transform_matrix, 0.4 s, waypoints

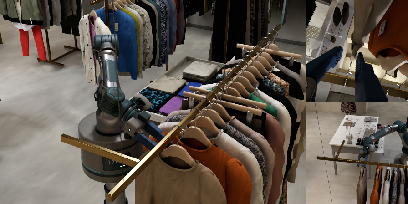R 764 91 1474, 64 63 -44, -71 71 0, 40. Camera 1927 -250 2298, -85 22 -48, 25 97 -1
matrix: -0.312 -0.706 0.636 0.764 -0.314 0.708 0.632 0.091 -0.897 -0.002 -0.442 1.474; gripper: 0.040

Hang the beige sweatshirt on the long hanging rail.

matrix: -0.414 -0.664 0.623 0.708 -0.371 0.748 0.550 0.035 -0.831 -0.003 -0.556 1.511
